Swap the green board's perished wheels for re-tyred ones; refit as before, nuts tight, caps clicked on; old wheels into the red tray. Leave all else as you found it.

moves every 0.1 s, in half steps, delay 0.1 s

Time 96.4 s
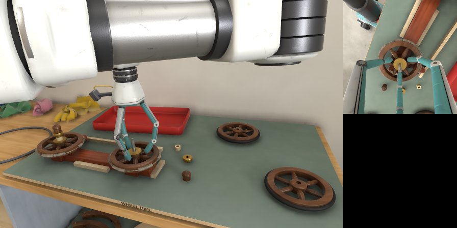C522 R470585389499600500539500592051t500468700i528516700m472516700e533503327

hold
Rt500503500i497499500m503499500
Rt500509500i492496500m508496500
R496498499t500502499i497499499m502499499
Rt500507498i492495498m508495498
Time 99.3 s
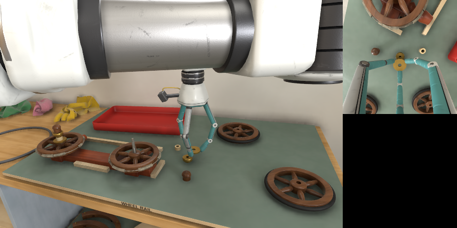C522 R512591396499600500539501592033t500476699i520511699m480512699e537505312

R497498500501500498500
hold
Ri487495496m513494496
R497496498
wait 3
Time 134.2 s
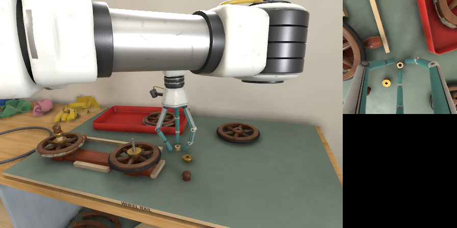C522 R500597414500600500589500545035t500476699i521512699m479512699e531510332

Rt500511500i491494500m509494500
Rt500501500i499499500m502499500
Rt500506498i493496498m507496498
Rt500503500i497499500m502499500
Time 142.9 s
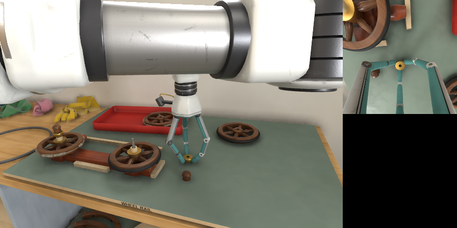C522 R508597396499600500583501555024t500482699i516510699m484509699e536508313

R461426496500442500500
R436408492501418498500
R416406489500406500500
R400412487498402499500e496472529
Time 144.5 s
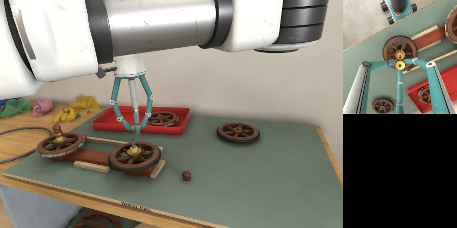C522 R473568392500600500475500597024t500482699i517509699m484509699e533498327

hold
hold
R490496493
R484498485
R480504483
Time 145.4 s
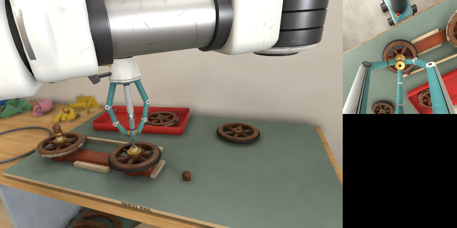C522 R470571389500600500475500597024t500482699i516509699m484509699e533499327

R497526498
R496522499
R496518499500502500500
R496510499500512500500
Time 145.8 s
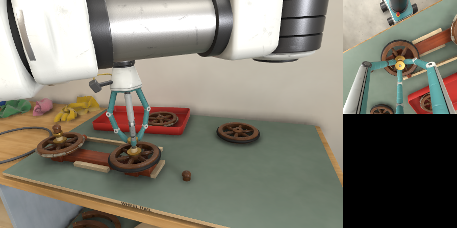C522 R470576389500600500475500597024t500482699i516509699m484509699e533501327

R498504499500526500500
R498500499501548498500
R498496499501572498500
R497496500500598500500e503496492
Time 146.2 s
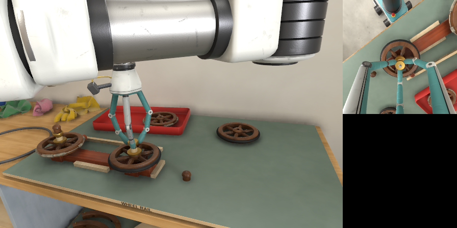C522 R470578389500600500496500600024t500482699i517509699m484509699e533502327

R497498500500616500500
R498498499500626500500
R497498498500630500500
R497498498500632500500
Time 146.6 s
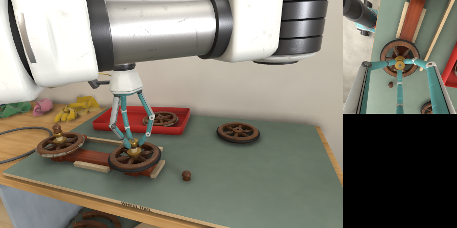C522 R470578389500600500563500577024t500482699i517509699m484509699e533502327

R497498498500632500500e502500491
R498498499500632500500
R497498500500632500500
R498498499500632500500e503498492
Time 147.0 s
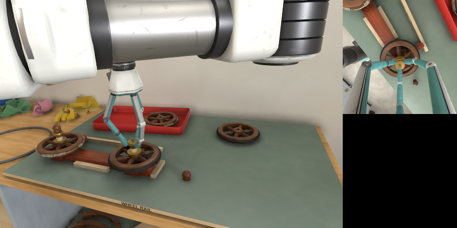C522 R470578389499600500600501505024t500482699i517509699m484509699e533503327

R498498499500630500500
R498496499500630500500
R498496499498632499500t500513496i482491493
R498498499498632499500
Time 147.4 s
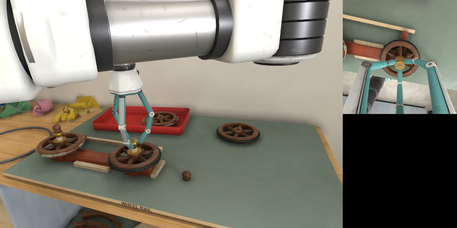C522 R470578389499600500571501430024t500481699i516509699m484509699e533502327

R497498500501632498500e501500496
R497498498501632498500
R497498498500632500500
R498498499500630500500e501502496
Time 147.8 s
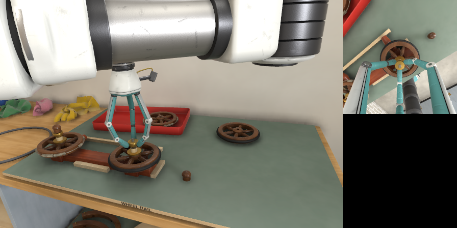C522 R470578389500600501495501400024t500481699i516509699m484509699e533503327

R498498499500630500500
R497496498500632500500
R497498498500632500500i484489493e501500496
R498498499500632500500
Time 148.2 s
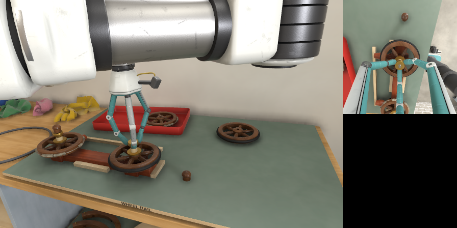C522 R470578389500600500423500436024t500482699i516509699m484509699e533503327

R498498499500630500500
R498498499500632500500e501502496
R498498499500628500500
R498496499500612500500
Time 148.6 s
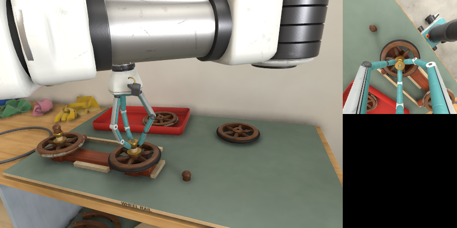C522 R470578389500600500401500514024t500482699i516509699m484509699e533504327

R497496498500590500500e501500496
R497498498500556500500
hold
hold
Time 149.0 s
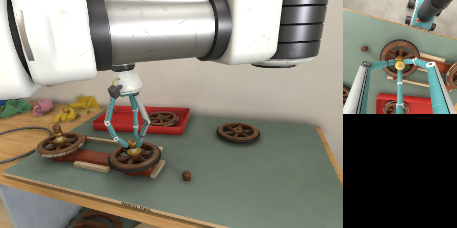C522 R470578389500600500420500561024t500482699i516509699m484509699e533503327

hold
hold
R498498499500494500500t500506498i491495497m508494497
R498498499500484500500t500501500i500500501m500500501
R498498499500460500500t500499500i501500500m499501500
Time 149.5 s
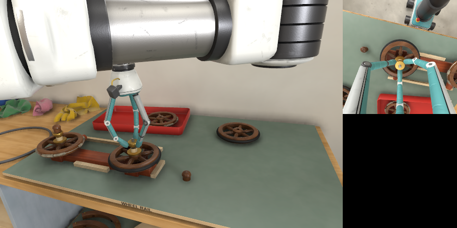C522 R470578389500600500420500561024t500482699i516509699m484509699e533503327

R497498498500432500500t500498500i502500500m499501500
R496498499500402500500t500498500i502500499m499501499e501498496
R496496499498378499500t500497500i502501500m498502500
R497496500500366500500t500497500i502501500m498502500
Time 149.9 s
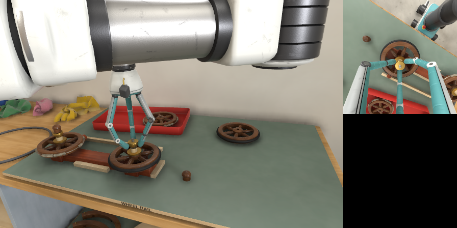C522 R470578389500600500404500526029t500480699i519510699m481510700e533504327

R498498499500362500500t500497500i502501500m497502500
R498498499500362500500i502501500e503498492
R497498498501362498500t500498500
R496498499501362498500i501501500
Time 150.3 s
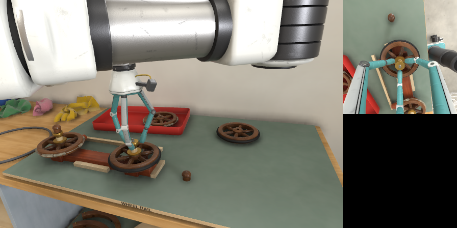C522 R470578389500600500417500444036t500476699i521512699m478513699e533503327

R496498499500362500500e502498494
R497498498500362500500
R498498499500362500500
R497498498500362500500
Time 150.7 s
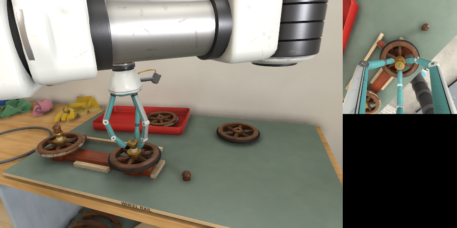C522 R470578389500600500490500401038t500475699i522513699m478513699e533503327

R498498499500362500500e503494492
R497498500500362500500
R497498500500362500500
R496496499500362500500
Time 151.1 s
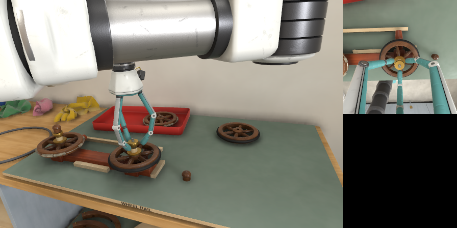C522 R470578389500600500570500429038t500475699i522513699m478513699e533502327

R497498498500360500500
R498498499502360501500e504500488
R498498499502362501500
R498496499500362500500
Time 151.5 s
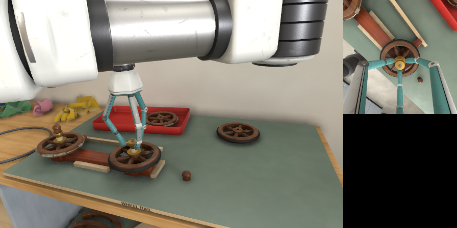C522 R470578389500600500600500509038t500475699i522513699m478513699e533503327

R496498499500362500500e501498496
R497498500500362500500
R497498500500362500500
R497498498500362500500
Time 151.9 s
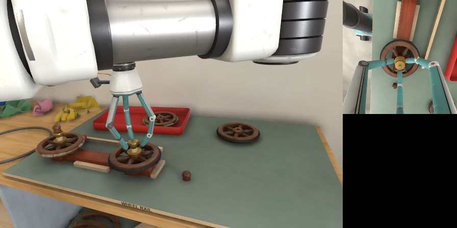C522 R470578389499600500557500582038t500475699i522513699m478513699e533502327

R497498498500364500500e502498494
R496498499500382500500
R497496500501408498500
R498498499500446500500
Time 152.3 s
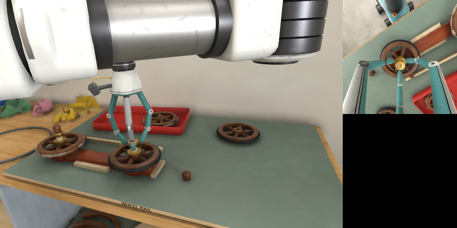C522 R470578389499600500477500597038t500475699i522513699m478513699e533502327

R498498499500476500500
hold
hold
hold
